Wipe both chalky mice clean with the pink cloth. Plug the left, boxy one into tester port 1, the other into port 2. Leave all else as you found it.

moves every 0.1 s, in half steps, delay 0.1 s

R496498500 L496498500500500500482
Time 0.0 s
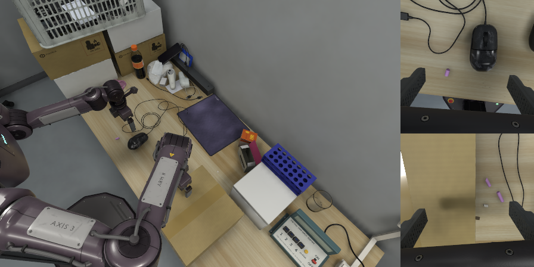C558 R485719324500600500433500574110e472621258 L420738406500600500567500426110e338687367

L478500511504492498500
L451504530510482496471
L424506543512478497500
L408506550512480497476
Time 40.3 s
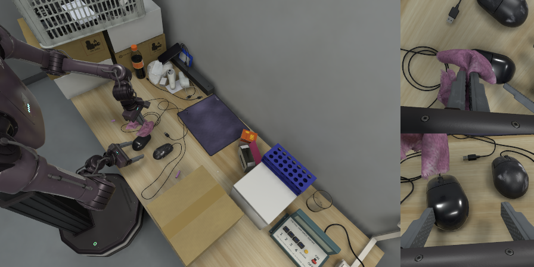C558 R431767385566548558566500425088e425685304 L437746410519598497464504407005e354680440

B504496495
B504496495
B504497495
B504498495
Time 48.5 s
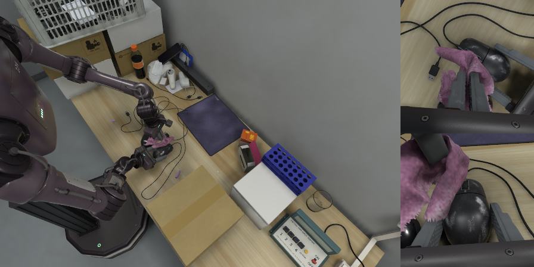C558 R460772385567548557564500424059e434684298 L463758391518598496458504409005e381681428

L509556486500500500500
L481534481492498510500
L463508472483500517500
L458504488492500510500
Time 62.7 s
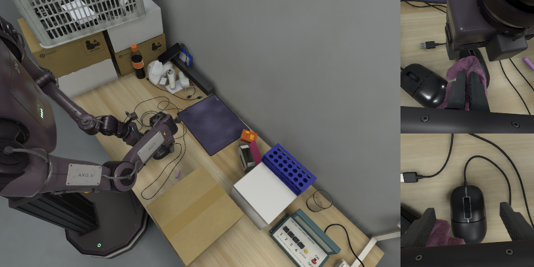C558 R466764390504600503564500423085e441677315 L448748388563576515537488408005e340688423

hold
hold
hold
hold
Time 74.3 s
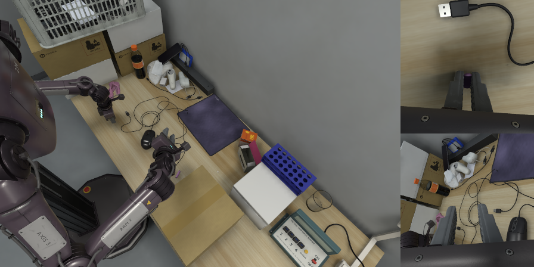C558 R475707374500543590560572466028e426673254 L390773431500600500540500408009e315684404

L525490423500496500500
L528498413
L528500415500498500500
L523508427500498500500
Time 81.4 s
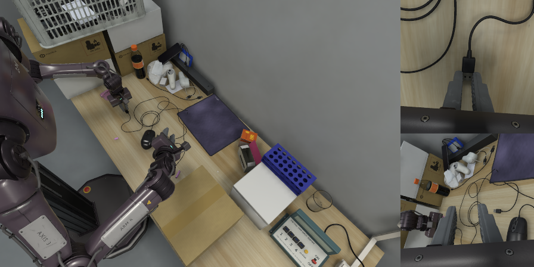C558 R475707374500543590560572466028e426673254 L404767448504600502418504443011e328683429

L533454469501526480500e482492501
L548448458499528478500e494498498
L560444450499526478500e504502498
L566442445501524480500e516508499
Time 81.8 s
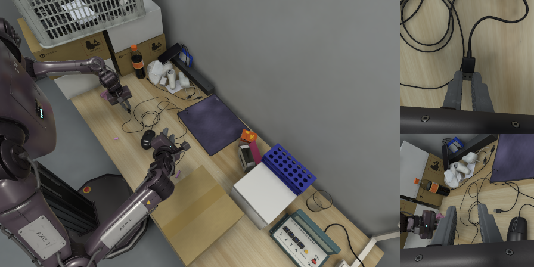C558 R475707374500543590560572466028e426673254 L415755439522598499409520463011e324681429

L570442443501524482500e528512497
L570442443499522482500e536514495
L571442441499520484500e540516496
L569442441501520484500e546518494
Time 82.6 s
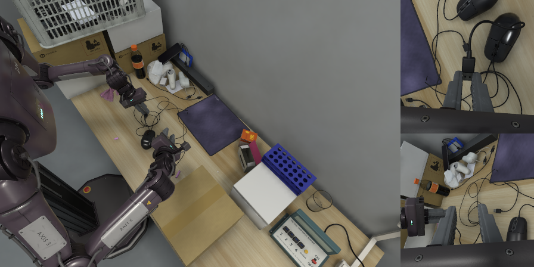C558 R475707374500543590560572466028e426673254 L447731414543589489410543492011e342687427

L571446441501520482500
L571448441501522482500e561506486
L571448439499524482500e561504486
L571452441499524480500e556500492
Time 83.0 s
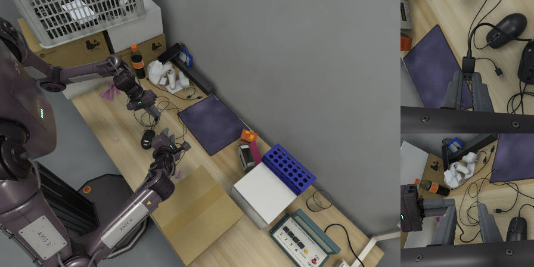C558 R475707374500543590560572466028e426673254 L463720400552583481416554506011e355689424

L564458447499526478500e544498500
L554468456501526478500e532496503
L539478468501528476500
L525488479499526478500
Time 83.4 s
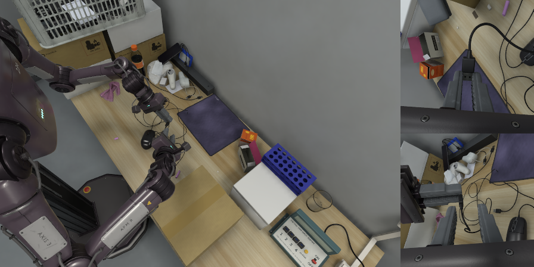C558 R475707374500543590560572466028e426673254 L475713391559575472427565521011e362688424

L508496490499514486500
hold
hold
L498500500500500500500
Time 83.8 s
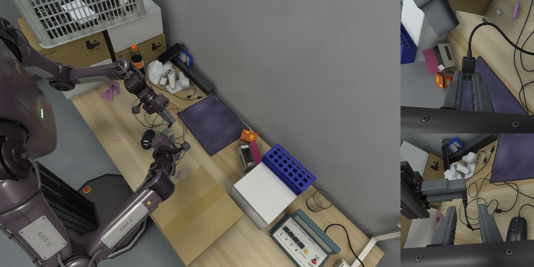C558 R475707374500543590560572466028e426673254 L477712389563570466435571527011e362687426

hold
hold
hold
hold
R495506520500498498496
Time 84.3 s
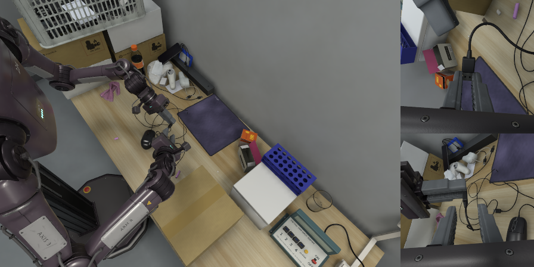C558 R475707374500543590560572466028e426673254 L477712389562570466435571527011e362687426

R496514540500498498494
R496514544
R496514538
R497512530
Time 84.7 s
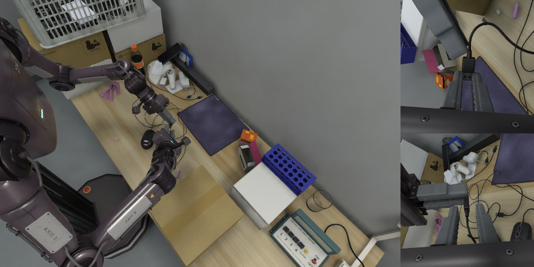C558 R475710382499543590561572466022e428677261 L477712389562570466435571527011e362687426

R497508522 L496498500
R498504510
hold
R496498500
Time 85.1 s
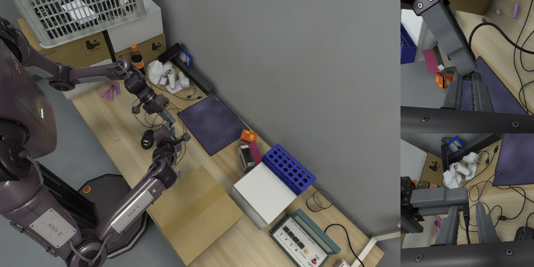C558 R475712385499543590561572466022e429678263 L477712389562570466435571527011e362687426

hold
R498498500500500500478
hold
hold
hold
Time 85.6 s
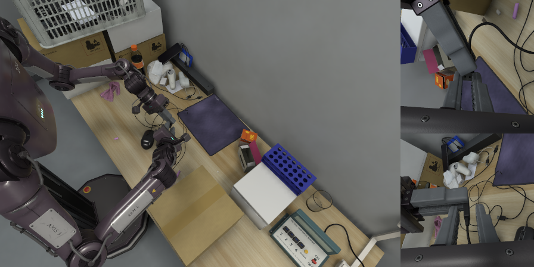C558 R474712385499543590561572466010e429678263 L477712389562570466435571527011e362687426

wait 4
L498498500500500500517
hold
hold
hold
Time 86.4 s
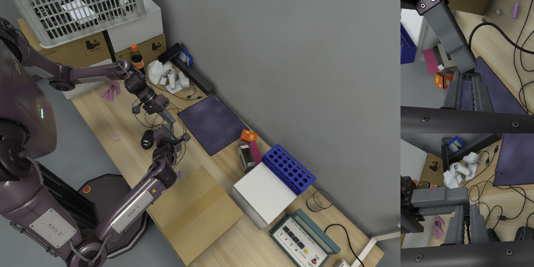C558 R475712385499543590561572466007e429678263 L477712389562570466435571527017e362687426

hold
hold
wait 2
L489486516
L483474533
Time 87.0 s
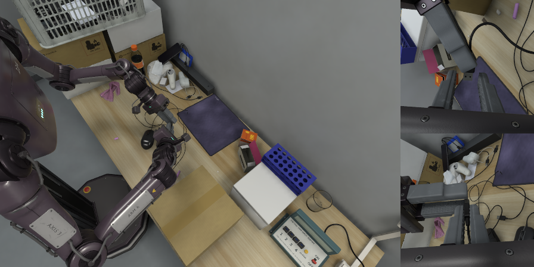C558 R475712385499543590561572466007e429678263 L477711390562570466435571527028e362687427

L476462545
L472458547500502500500
L481472531
L492490510
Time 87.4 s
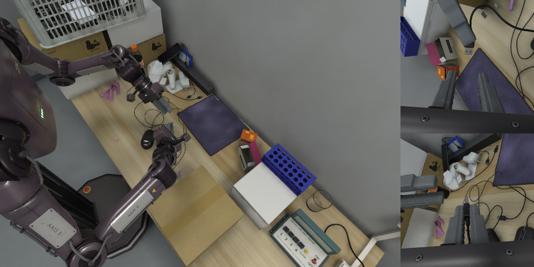C558 R474712385499543590561572466007e429678263 L472704399562570465435571527028e360685432

hold
hold
hold
R533496481 L498498500
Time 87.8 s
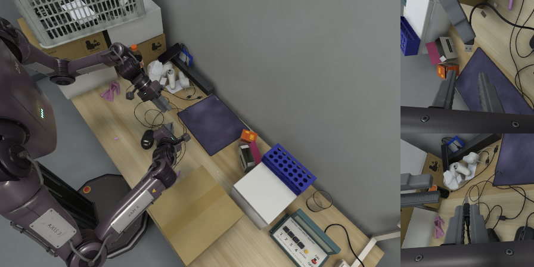C558 R475712385499543590561572466007e429678263 L472704399562570465435571527028e360685432

R568494463
R582494453e538482508
R582494455
R580492455
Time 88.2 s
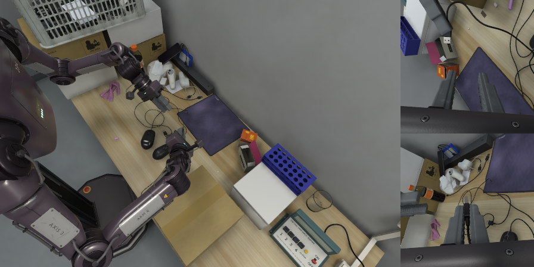C558 R489711378499543590561572466007e434675263 L472704399562570465435571527028e361685432

R580492455
R578492457
R574492461
R545494476
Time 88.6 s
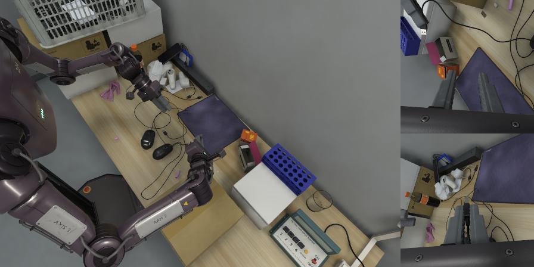C558 R509709367499543590561572466007e445668266 L472704399562570465435571527028e360685432

hold
R496498500
hold
hold
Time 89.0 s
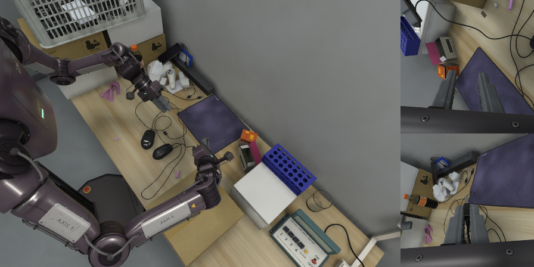C558 R511709366499543590561572466007e446667266 L472704399562570465435571527028e360685432

hold
R498500502
R496500504
hold
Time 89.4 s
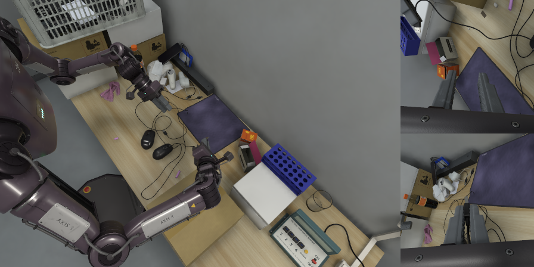C558 R511709366499543590561572466007e447667266 L472704399562570465435571527028e360685432

hold
hold
hold
B500499501
B498494505
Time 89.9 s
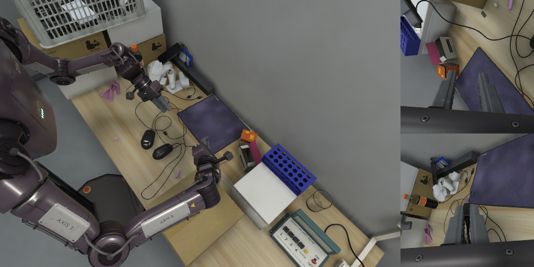C558 R511709366499543590561572466007e446667267 L472704399562570465435571527028e360685432

B496487511
B494480517
B493474523
B491467528
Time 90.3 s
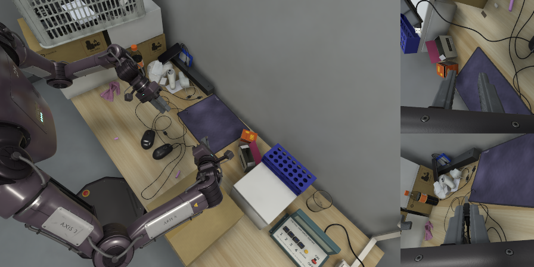C558 R510709366495543590563572469007e451667263 L470704396564570468434571524028e357685423

B490462532
B489457537
B488452541
B487447545
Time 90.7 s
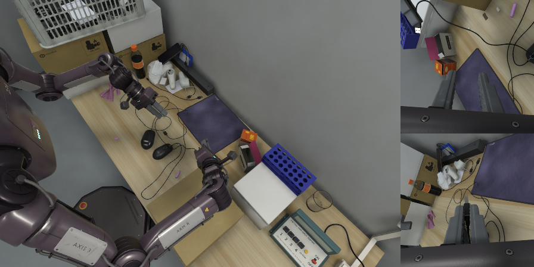C558 R510709364485543589566572476007e463667255 L467704389567570476431571516028e352685404

B486444548
B485441551
B485439553
B485437554
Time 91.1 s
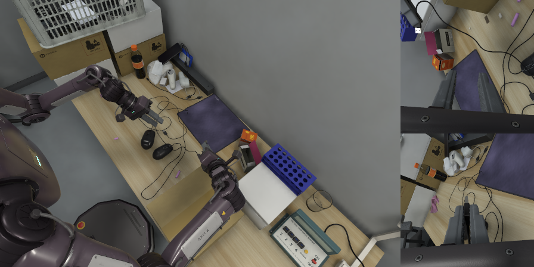C558 R511709360471543586568572487007e481667246 L464704379570570486430571506028e348685376

B485436555
B484435555
B484436555
B485437554
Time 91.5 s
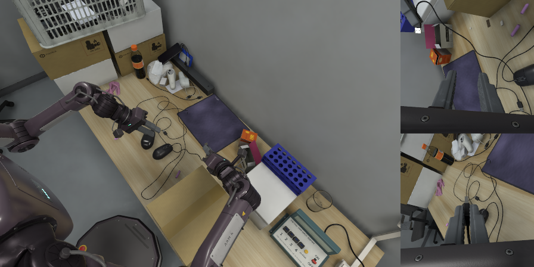C558 R512709357457543580570572499007e502667239 L463704368571570498430571494028e349685345

B485439553
B486442550
R498498500 B486445547
B487449544
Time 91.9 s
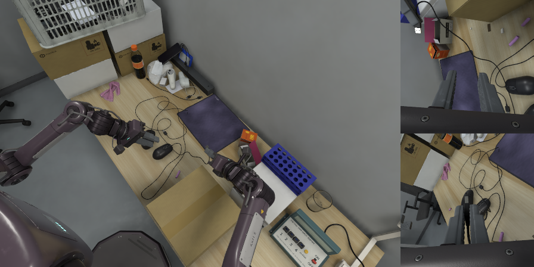C558 R513709355445543572569572509007e522667237 L463704358570570509432571483028e354685317

B488454540
B489459536
B490463532
B492469527
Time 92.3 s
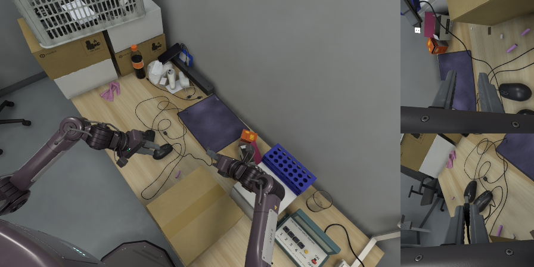C558 R514709353438543566568572516007e533667237 L464704351569570517434571476028e358685302

B494476521
B495483515
B497489509
B498495504
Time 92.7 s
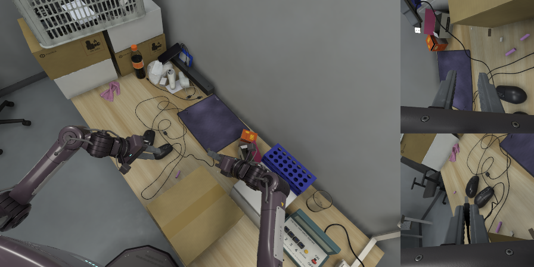C558 R515709352434543562566572521007e542667237 L465704347568570521435571472028e363685289

hold
B500499501
B500498502
B499497503
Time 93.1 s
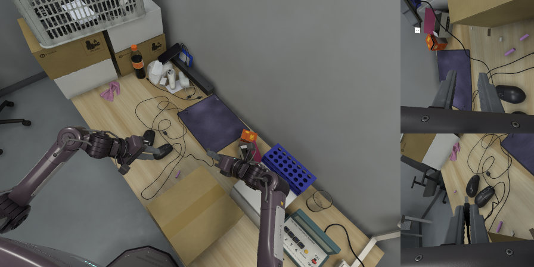C558 R515709353434543562567572521007e543667237 L464704347568570521435571472028e364685289

B498496503
B498495504
B499494505
B499493506
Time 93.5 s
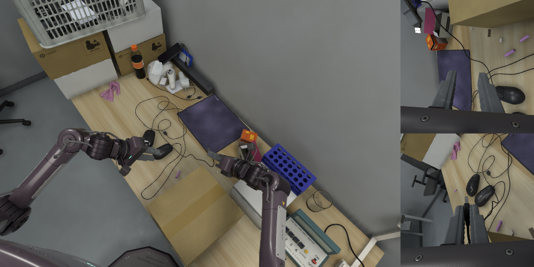C558 R515709352434543561566572522007e544667237 L465704346568570522436571471028e364685287

B498493506
B497493506
B498492507
B498491508
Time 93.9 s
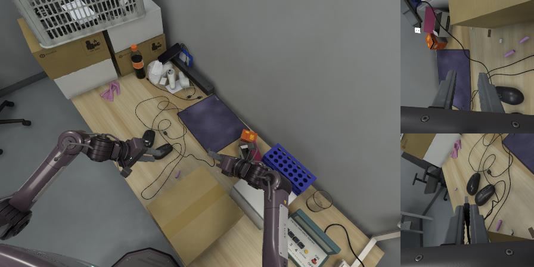C558 R515709352432543560566572523007e547667238 L465704345567570523436571470028e366685283

B497491508
B497491508
B497490508
B497490509
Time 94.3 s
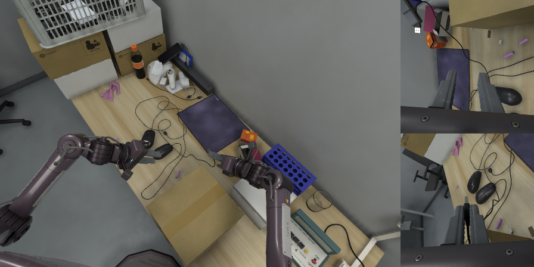C558 R516709352431543558565572524007e549667238 L466704343567570525437571468028e368685280

B497490509
B497490509
B497490508
B497490509
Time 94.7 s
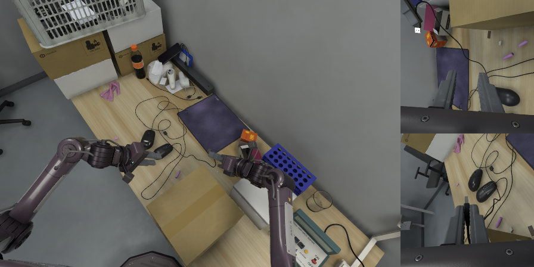C558 R516709351429543556565572526007e553667239 L466704342566570527438571466028e370685276

B497490509
B497490509
B498490508
B498491507
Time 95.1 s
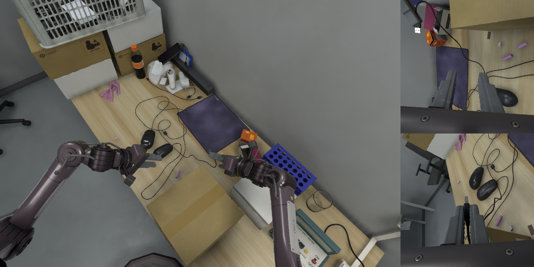C558 R516709351428543554564572528007e557667240 L467704340565570529439571465028e373685271

B498492507
B497492507
B498492507
B498493506
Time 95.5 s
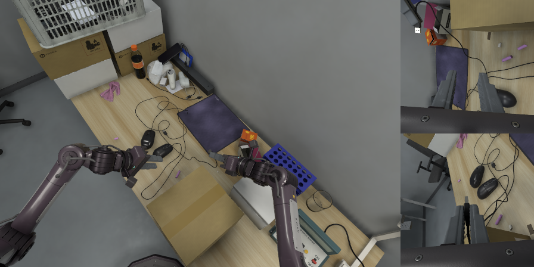C558 R517709351427543552563572529007e560667240 L468704339564570530440571463028e375685267

B498494505
B498495504
B499496504
B499496504
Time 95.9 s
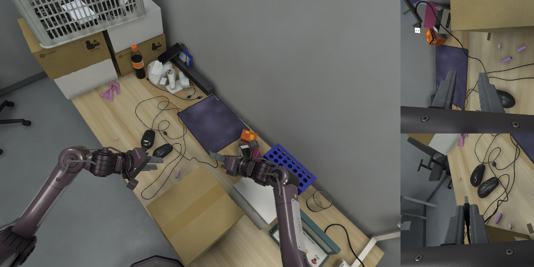C558 R517709350426543552563572530007e561667240 L468704338564570531440571463028e377685266

hold
B499498502
hold
hold
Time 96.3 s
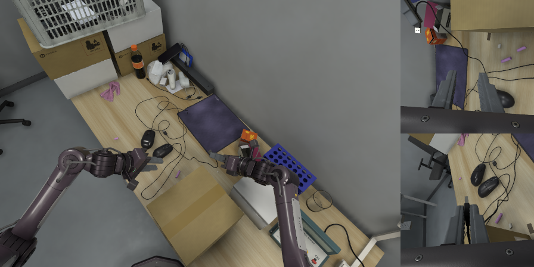C558 R517709350425543551562572531007e562667241 L468704337564570531440571462028e377685264

hold
hold
hold
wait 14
R502494494492510506500
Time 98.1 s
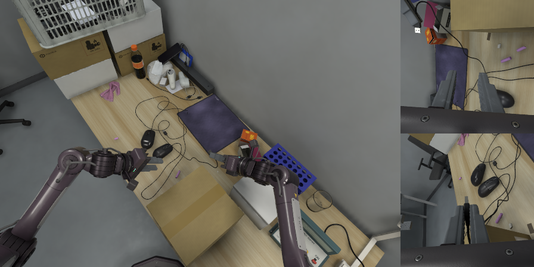C558 R517709350426543551562572531007e562667241 L468704337564570531440571462028e377685264

R506492490481522513500
R513492487479526515500
R517494483479526515500
R525498477479526515500
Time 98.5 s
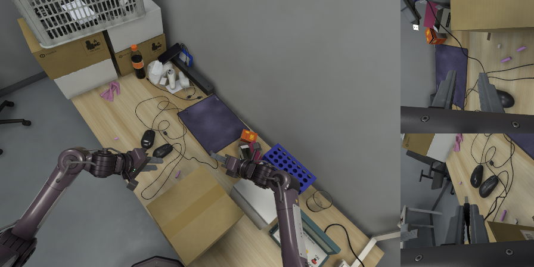C558 R519708349429543556560579515007e562669236 L468704337564570531440571462028e377685264

R531500475479526515500
R535500471479524515500
R537502468477524515500
R542506464477524515500
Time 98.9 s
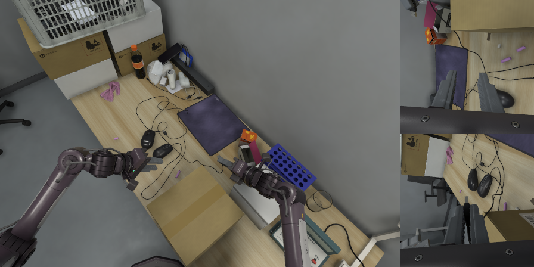C558 R527709343436545562549586487007e563670224 L468704337564570531440571462028e377685264

R546506462479526515500
R550508460479526515500
R554510458479524515500e500498462
R556512456479524515500
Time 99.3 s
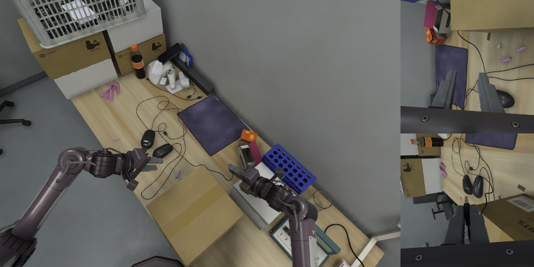C558 R536710336442549566536587467007e564670216 L468704337564570531440571462028e377685264

R556514454477526515500
R558514452479526513500
R560514452479524513500
R560516452479524515500
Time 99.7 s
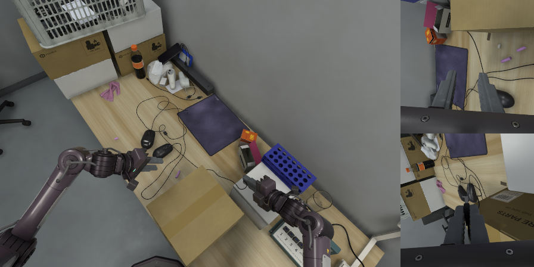C558 R549714326450553568517583448007e565668207 L468704337564570531440571462028e377685264

R560518452477524515500
R560520450477524515500
R560520452479526515500
R558522452479526515500e499498486
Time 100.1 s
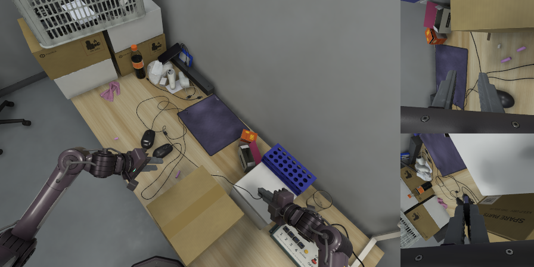C558 R563718316456559567497574433007e566665201 L468704337564570531440571462028e377685264

R558522454477526515500e500498492
R556524456477524515500
R554524458479524513500
R550526460479526513500
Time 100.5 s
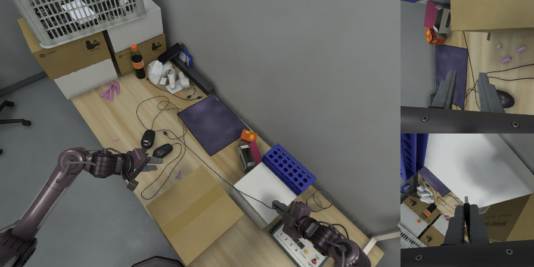C558 R577723306461565565474561425007e566664198 L468704337564570531440571462028e377685265

R546526462477526515500
R544526464477524515500
R539526468479524513500
R535528471479526513500
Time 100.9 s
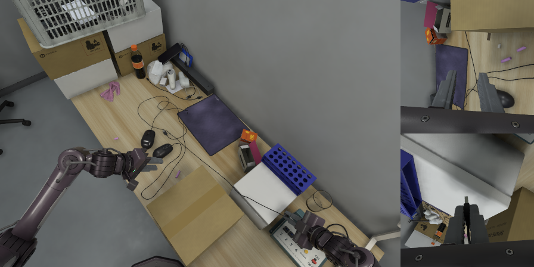C558 R589730297466572560451541423007e568662199 L468704337564570531440571462028e377685265

R531528475477526515500
R525528479477524515500
R521530483479524515500
R512530489479526515500
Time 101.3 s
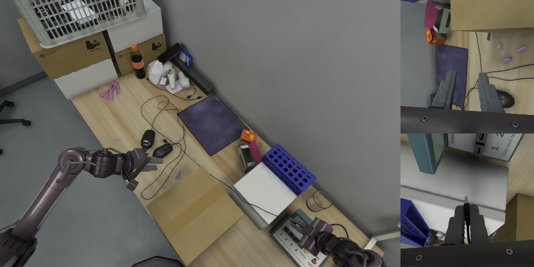C558 R596737292469578554433522429007e569662204 L468704337564570531440571462028e377685265

R506530492479524513500
R502534496488514507500
R498540498
R498542498
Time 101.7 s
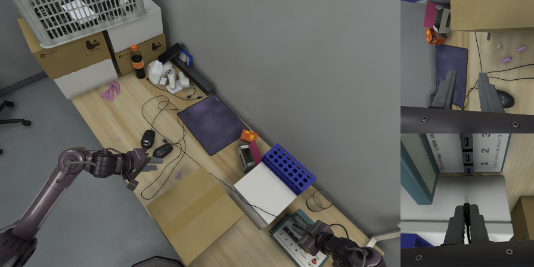C558 R598745291469581549423508437007e569663209 L468704337564570531440571462028e377685264

R498538498
R496524498
R496506498
hold
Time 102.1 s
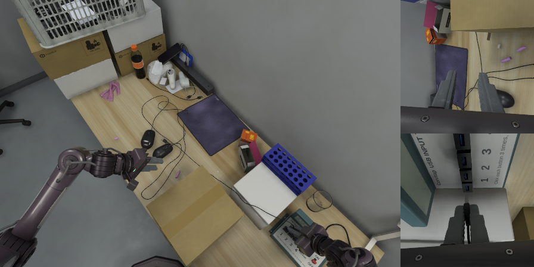C558 R598752291469581549423509437007e569665212 L468704337564570531440571462028e377685264

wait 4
R498496498
hold
hold
hold
R494508504508500496500
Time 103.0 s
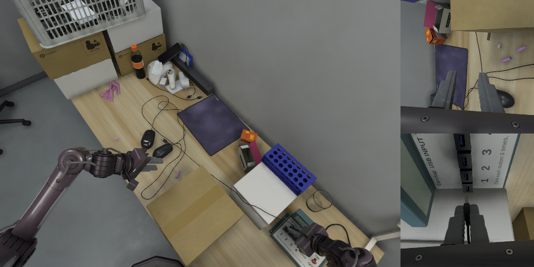C558 R598752291469581549423509437007e569665212 L468704337564570531440571462028e377685264

R490520506514500493500
R490520504514500495500
R494512500508500496500
R498508498504500498500
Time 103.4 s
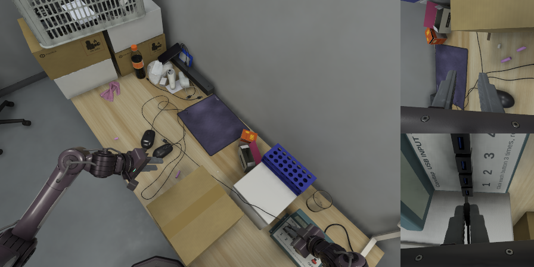C558 R597756292472578556423517438007e566667210 L468704337564570531440571462028e377685264

R498506498
R498504498
R496502498
R496502494
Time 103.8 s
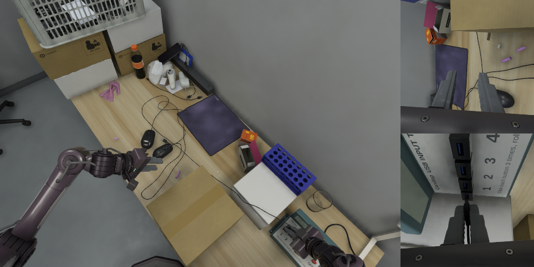C558 R597757292472577557423518438007e566668211 L468704337564570531440571462028e377685265

R494502492
R497502488
R499502486496500502500
R498502490488500503500
